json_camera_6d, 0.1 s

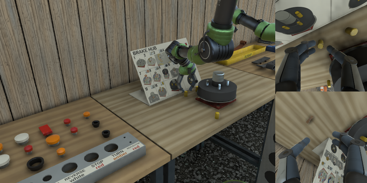R 491 -251 1456, 4 91 42, -2 42 -91, 59, tips 0 -39 145, 12 38 146, -12 37 146. L 268 -16 1347, 5 91 42, 99 -10 9, 29, tips 0 24 146, 12 -22 147, -12 -22 147. Base. Camera 618, -5 -90 -43
{"right": {"position": [0.491, -0.251, 1.456], "rotation": [0.999, -0.032, -0.036, -0.019, 0.423, -0.906], "gripper": 0.059, "thumb": [0.000, -0.039, 0.145], "index": [0.012, 0.038, 0.146], "middle": [-0.012, 0.037, 0.146]}, "left": {"position": [0.268, -0.016, 1.347], "rotation": [-0.120, -0.413, 0.903, 0.991, -0.097, 0.087], "gripper": 0.029, "thumb": [0.000, 0.024, 0.146], "index": [0.012, -0.022, 0.147], "middle": [-0.012, -0.022, 0.147]}, "base": [0.000, 0.000, 0.000]}

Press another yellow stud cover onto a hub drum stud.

{"right": {"position": [0.491, -0.251, 1.456], "rotation": [0.999, -0.032, -0.036, -0.019, 0.423, -0.906], "gripper": 0.060, "thumb": [0.000, -0.039, 0.145], "index": [0.012, 0.038, 0.147], "middle": [-0.012, 0.038, 0.146]}, "left": {"position": [0.269, 0.000, 1.354], "rotation": [-0.120, -0.414, 0.902, 0.991, -0.096, 0.088], "gripper": 0.029, "thumb": [0.000, 0.023, 0.146], "index": [0.012, -0.022, 0.147], "middle": [-0.012, -0.022, 0.147]}, "base": [0.000, 0.000, 0.000]}
